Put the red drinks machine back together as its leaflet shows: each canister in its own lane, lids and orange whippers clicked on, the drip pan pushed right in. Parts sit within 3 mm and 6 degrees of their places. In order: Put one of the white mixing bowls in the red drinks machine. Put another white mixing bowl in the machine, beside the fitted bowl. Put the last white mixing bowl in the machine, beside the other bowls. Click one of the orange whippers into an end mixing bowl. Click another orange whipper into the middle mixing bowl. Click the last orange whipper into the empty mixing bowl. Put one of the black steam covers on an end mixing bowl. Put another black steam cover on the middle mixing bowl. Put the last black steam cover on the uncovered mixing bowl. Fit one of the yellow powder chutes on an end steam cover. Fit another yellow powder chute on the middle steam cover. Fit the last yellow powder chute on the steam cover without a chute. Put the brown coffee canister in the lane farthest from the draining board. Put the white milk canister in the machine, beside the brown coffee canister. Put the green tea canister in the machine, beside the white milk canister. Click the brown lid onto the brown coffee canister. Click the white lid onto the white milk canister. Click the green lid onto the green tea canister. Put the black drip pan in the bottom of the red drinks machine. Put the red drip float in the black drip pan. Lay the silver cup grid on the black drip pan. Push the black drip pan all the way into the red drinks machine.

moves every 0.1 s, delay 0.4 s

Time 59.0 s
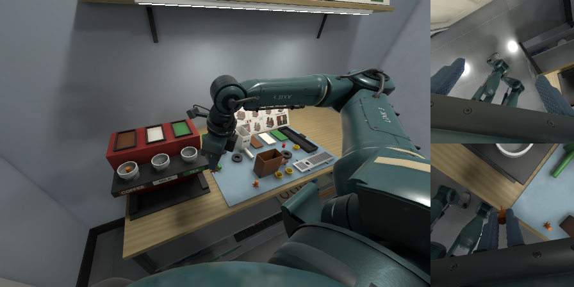C538 R493573324486599505541501591012e573521333 L371544236501600500528500596110e378521169 E466538

R463495510500520500500
R462498512501520501500
R462500514501520501500
R463502514500519501500
R467508512500517500500e466497498
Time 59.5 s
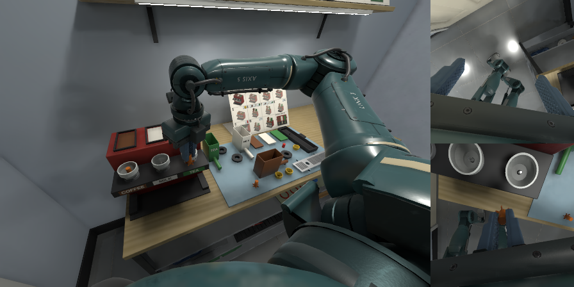C538 R475566326489599509572502570012e552514337 L371544236501600500528500596110e378521169 E466538

R473513510500514500500
R485510506501508501500
hold
hold
hold
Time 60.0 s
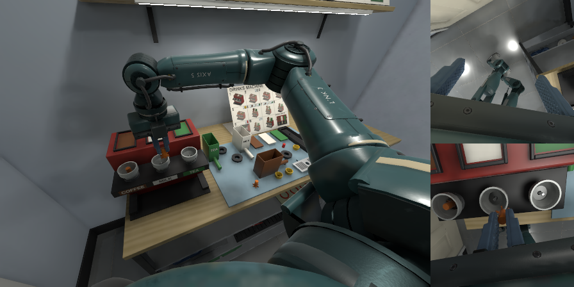C538 R456568332493599512591502542012e533513336 L371544236501600500528500596110e378521168 E466538

R500500500
hold
R500502500
R500504501499500500500
R500508501
R500511501
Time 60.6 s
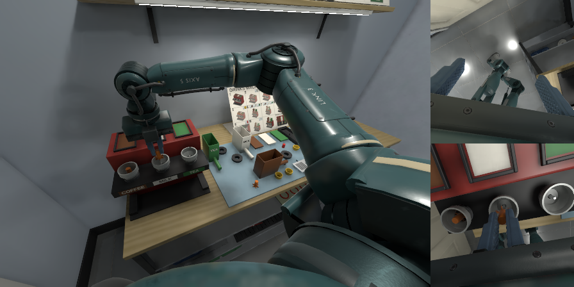C538 R453570333492599513593502538012e532514336 L371545236501600500528500596110e378521168 E466538

R500513500
R500513500
R500513500
R500513500
R500512500
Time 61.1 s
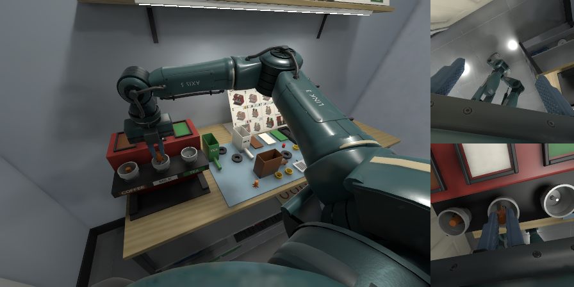C538 R453574334492599512593503538012e532516337 L371545236501600500528500596110e378521168 E466538

R500511500
R500510500
R500512500
R500514500
hold
